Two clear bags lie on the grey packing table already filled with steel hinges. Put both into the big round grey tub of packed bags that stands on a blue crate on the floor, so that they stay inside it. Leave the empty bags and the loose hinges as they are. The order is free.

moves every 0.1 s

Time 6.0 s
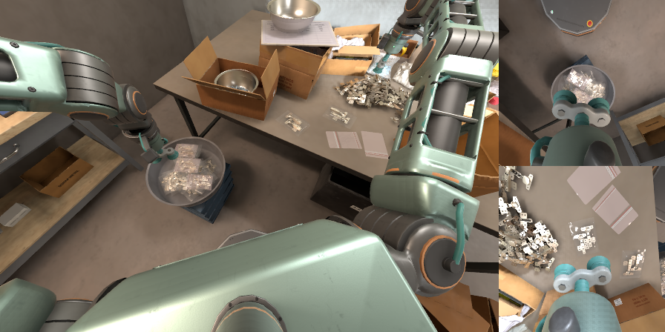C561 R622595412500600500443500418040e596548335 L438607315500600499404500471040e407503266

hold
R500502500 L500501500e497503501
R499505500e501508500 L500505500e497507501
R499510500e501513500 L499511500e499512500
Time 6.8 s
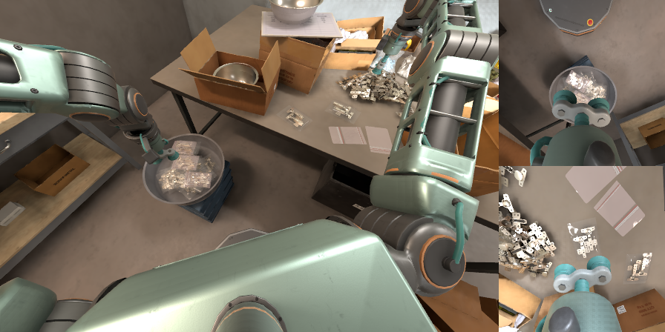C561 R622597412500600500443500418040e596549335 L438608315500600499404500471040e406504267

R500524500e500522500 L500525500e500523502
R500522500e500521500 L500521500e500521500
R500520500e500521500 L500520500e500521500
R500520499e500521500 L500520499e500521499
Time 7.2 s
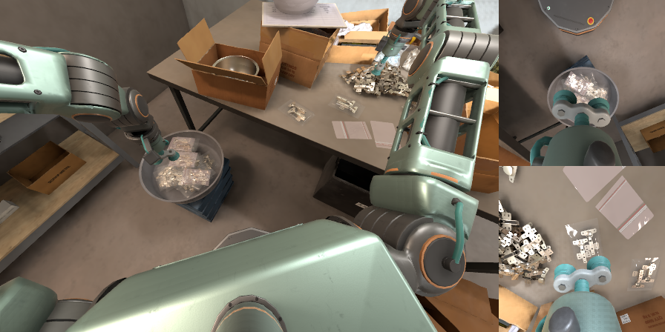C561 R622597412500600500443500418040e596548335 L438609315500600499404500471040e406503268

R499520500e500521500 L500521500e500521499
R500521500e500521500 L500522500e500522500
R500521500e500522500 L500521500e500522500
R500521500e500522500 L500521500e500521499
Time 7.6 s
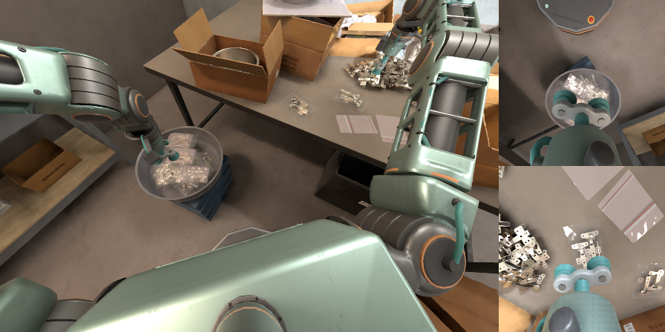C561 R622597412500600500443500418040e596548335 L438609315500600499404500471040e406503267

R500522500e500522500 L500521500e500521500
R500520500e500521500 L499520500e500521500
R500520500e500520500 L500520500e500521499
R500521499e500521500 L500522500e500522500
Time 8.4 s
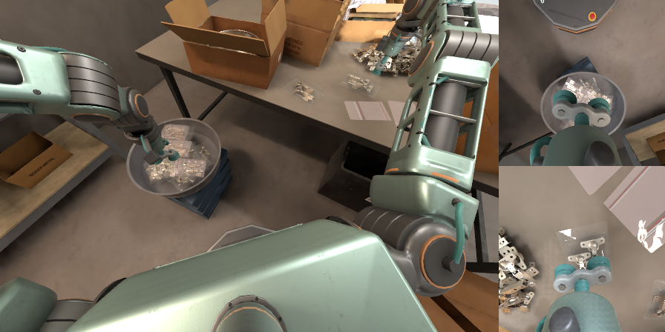C561 R622597412500600500443500418040e596548335 L438609315500600499404500471040e406503267

R500520500e500522500 L500520500e500521499
R500516500e500521500 L500516500e500519496
R500510500e500516500 L499510500e500514496
R500504499 L500504500e500507498
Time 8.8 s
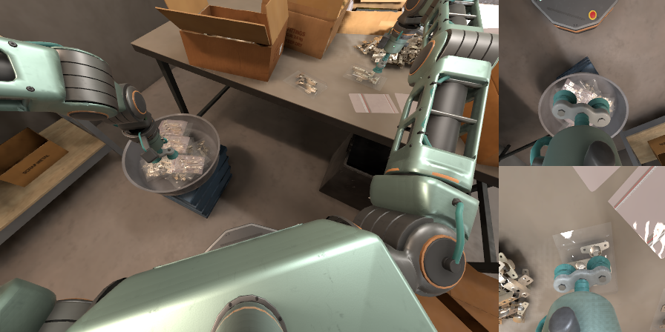C561 R622595412500600500443500418040e596549335 L438607315500600499404500471040e406503266

L500501499
hold
hold
hold
R500512495500502500460
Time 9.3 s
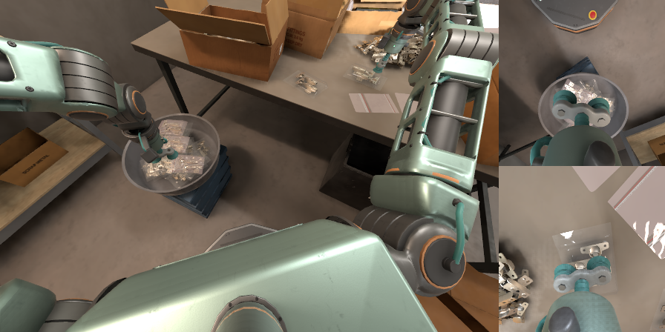C561 R622595412500600500443500418040e596549335 L438607315500600499404500471040e406504266

R500523491500503501500
R500524493
R500518498
R501511499
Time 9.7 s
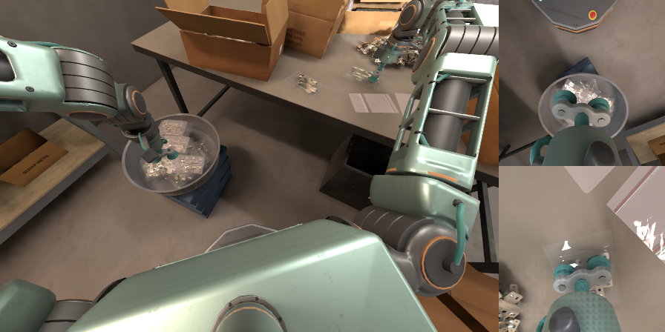C561 R622603410499600500441500419000e596547335 L438607315500600499404500471040e406504266

L500501501
hold
R502507501
R501505501
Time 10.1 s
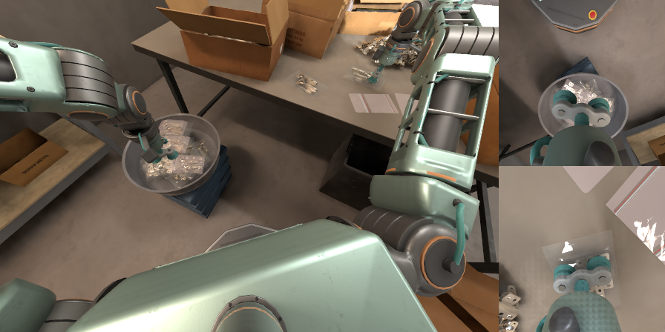C561 R623603410500600500441500419000e596547335 L438607315500600500404500471040e406504267

R500495500
R497483499
R491468495
R482460490
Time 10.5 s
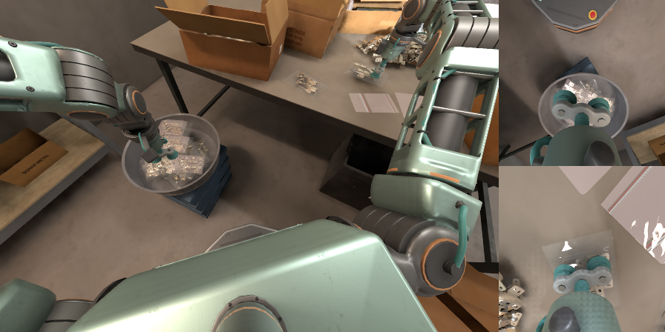C561 R621599409499600500441500419000e594542333 L438607315500600499404500471040e406504266

R470466484499501500500
R459478478499503502500
R453490474499504503500
R452497472499504504500
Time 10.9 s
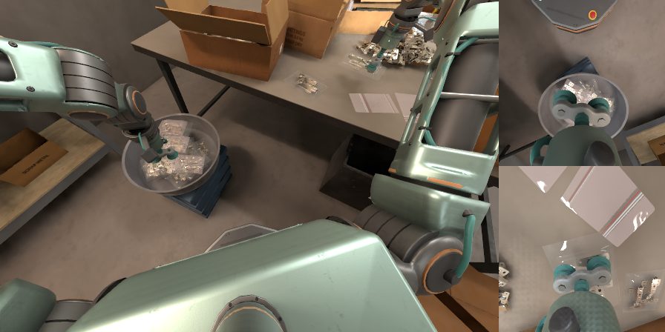C561 R608587401498600501439499421000e581523328 L438607315500600499404500471040e406504266

R451501472499504504500
R451502473499504504500
R451502473499504504500
R451502473499504504500
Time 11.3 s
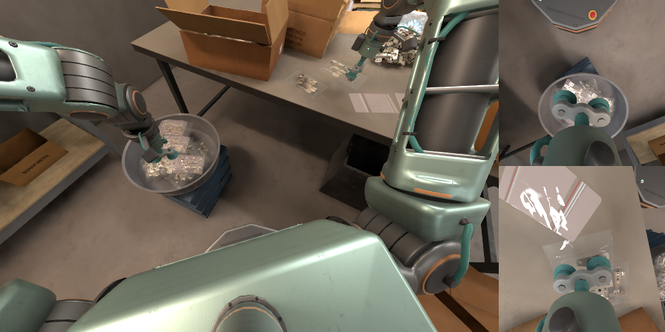C561 R585587388492600500434495425000e562511321 L438607315500600499404500471040e406504266

R451502473499504504500
R451501473499504504500
R451501473499504504500
R450501473498504504500
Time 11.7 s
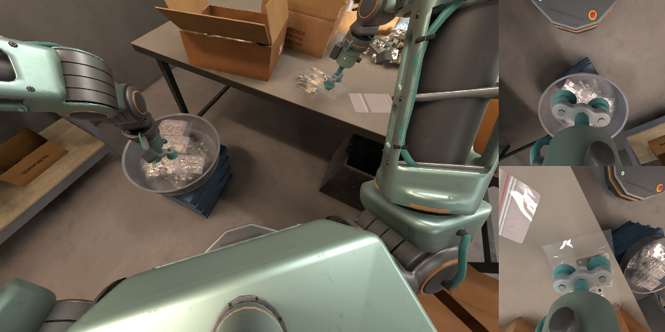C561 R565588376487599500430491429000e547504312 L438607315500600499404500471040e406504266

R451502473498504504500
R451502473499504503500
R451502474499504503500
R450503476499504504500e474496480
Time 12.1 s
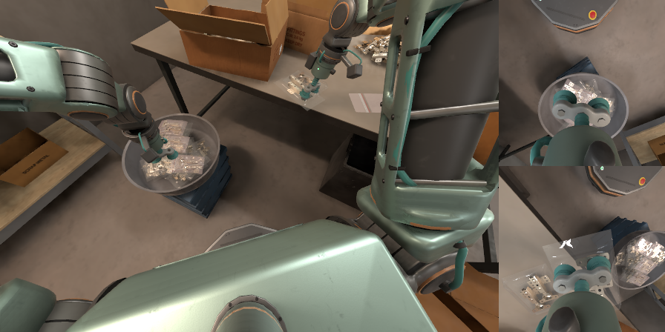C561 R544589365482598500426487434000e535500302 L438607315500600499404500471040e406504266

R449506480499504504500
R449509483498504504500e484498486
R448513488498504504500e499495490
R448515492499504504500e505497497
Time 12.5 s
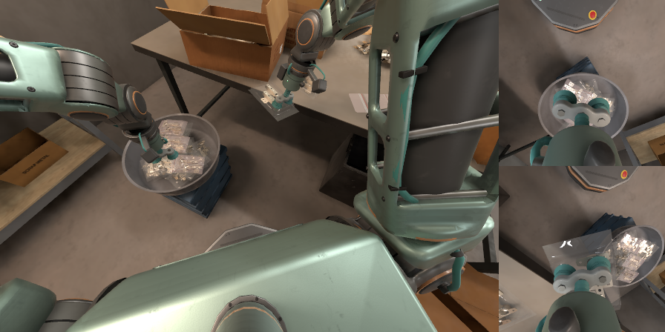C561 R523593357477597499423481439000e528499295 L438607315500600499404500471040e406504266

R449519498499504504500e505501506
R450522504499504504500e500508515
R452526510499504504500e500513523
R455528515500504504500e496519527
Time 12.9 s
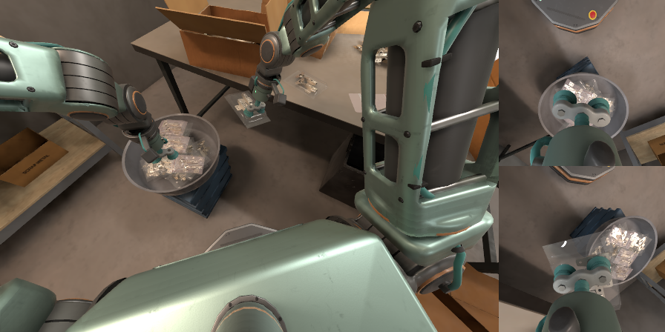C561 R501602358472596498421476444000e528502301 L438607315500600499404500471040e406504266

R457529519500504505500
R458530522499504504500
R458530523499504504500
R458530523499504504500
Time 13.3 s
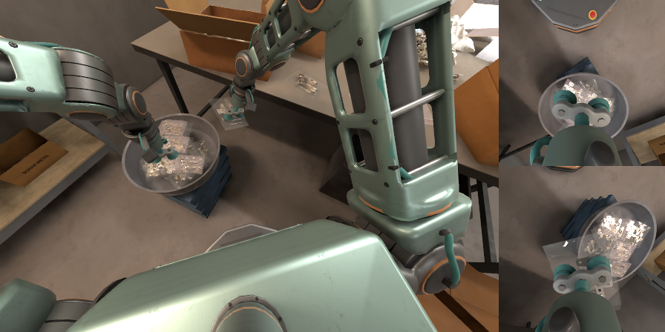C561 R485613365468595498419472448000e524513313 L438607315500600499404500471040e406504266

R458530523500504504500
R458529523500504504500
R457528524499503504500
R456527524499503503500
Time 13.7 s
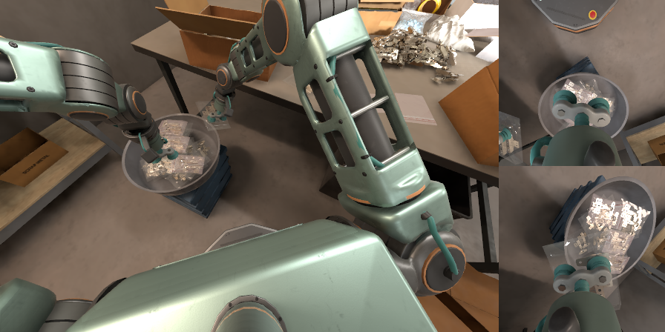C561 R465626375462593498418466454000e518530323 L438607315500600499404500471040e406504266

R457526524500502502500
R459524523
R463521520
R467518518
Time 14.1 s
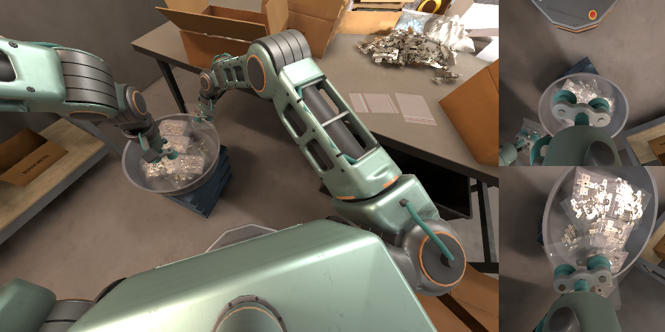C561 R449635382461592498418464455000e512551330 L438607315500600499404500471040e406504266

R474515516
R480512512
R489507507
hold
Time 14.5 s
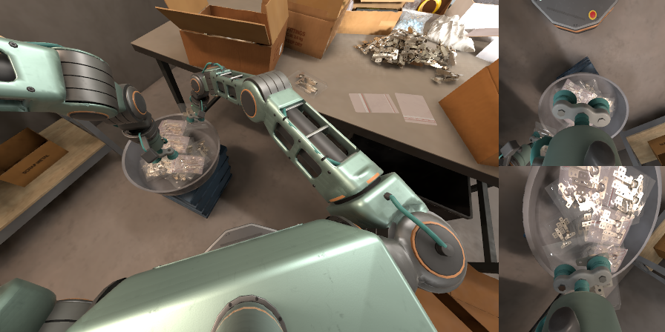C561 R439641388461592499418464455000e509567331 L438607315500600499404500471040e406504266

hold
hold
hold
R500504500e500505500 L500504500e500504500
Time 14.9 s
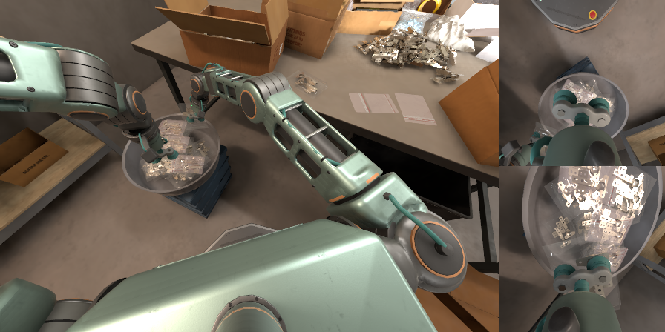C561 R439641388461592499418464455000e509567331 L438607315500600499404500471040e406504266

R500510500e500511500 L500510500e500510500
R500518500e500518500 L500518500e500517500
R500524500e500523500 L500524500e500522502
R500527500e500526500 L500527500e500524503
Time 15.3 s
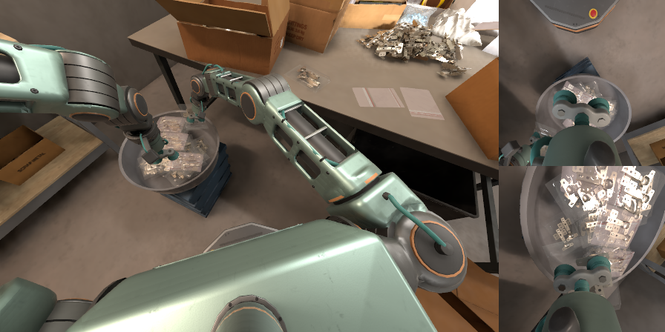C561 R439642388461592499418464455000e509568331 L438608315500600499404500471040e406504267

R500524500e500524500 L500524500e500523502
R500521500e500521500 L500521500e500521500
R500519500e500520500 L500520500e500520499
R500521500e500521500 L500521500e500521500
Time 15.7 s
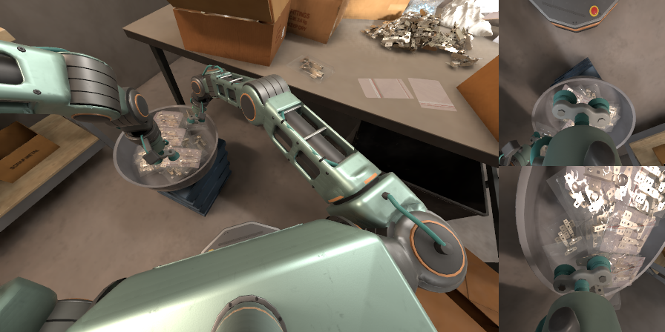C561 R439642388461592499418464455000e509568331 L438609315500600499404500471040e406503268

R499521501e500521500 L500521500e500521500
R500521500e500521500 L500521500e500521500
R500519500e500520500 L500520500e500521499
R500520500e500520500 L500520500e500521499
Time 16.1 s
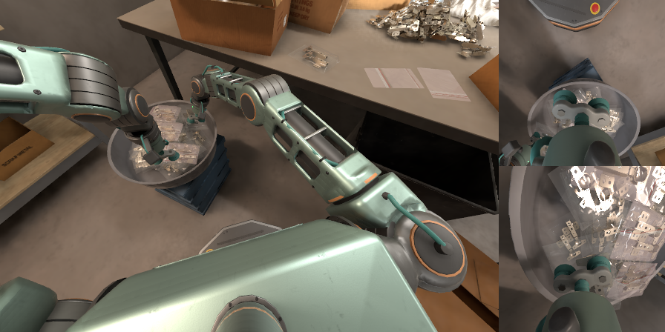C561 R439642388461592499418464455000e509568331 L438609315500600499404500471040e406503268

R500518500e500519500 L500518500e500520498
R500513500e500514500 L499513500e500517496
R500505500e500508500 L500506500
Re500503500 L500501500
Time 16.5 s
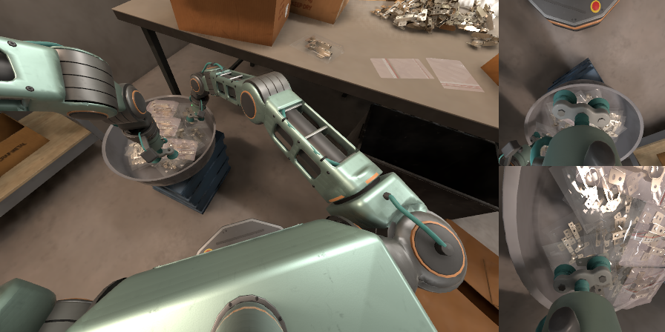C561 R439640388461592499418465455000e509567331 L438607315500600499404500471040e406504266

hold
hold
hold
R500501500
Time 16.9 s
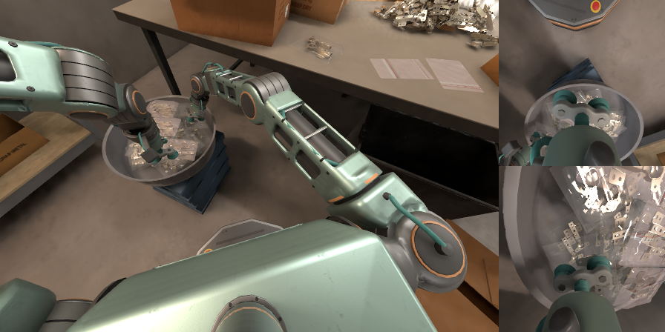C561 R439640388461592499418464455000e509568331 L438607315500600499404500471040e406504266

R500503500
R501504501
R501505501
R500505501
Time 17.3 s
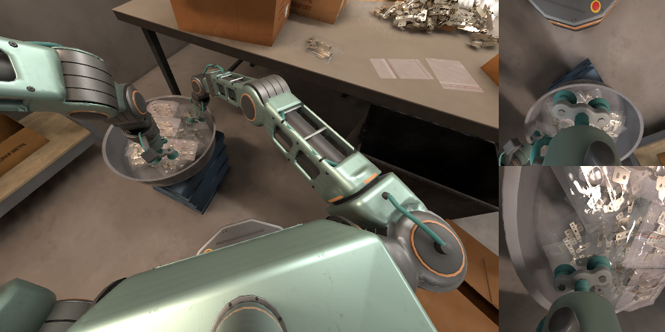C561 R439642388461592499418464455000e509569331 L438607315500600499404500471040e406504266

R500505500
R500505500
R500506500
R500506500
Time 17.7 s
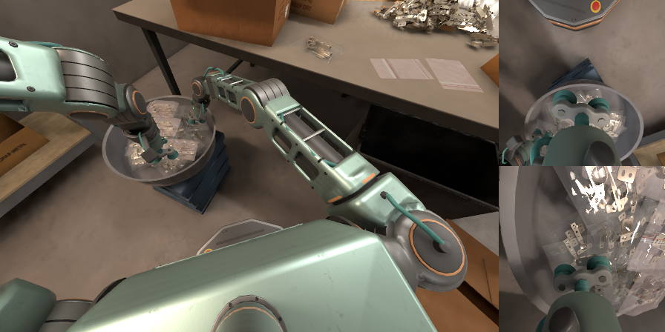C561 R439645388461592499418464455000e509571331 L438607315500600499404500471040e406504266

R500506500
R500505500
R500505500
R500505500
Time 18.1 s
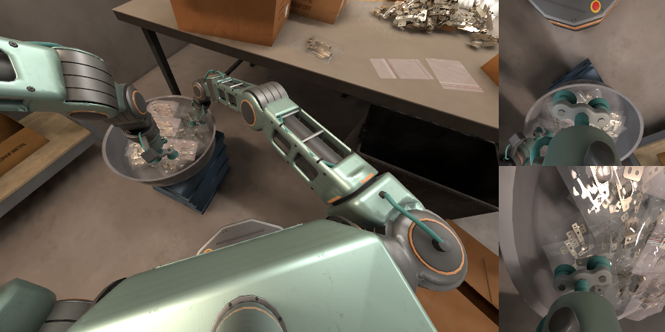C561 R439647389461592499418464455000e509573331 L438607315500600499404500471040e406504266

R500506500
R500506500
R500506500
R500505500
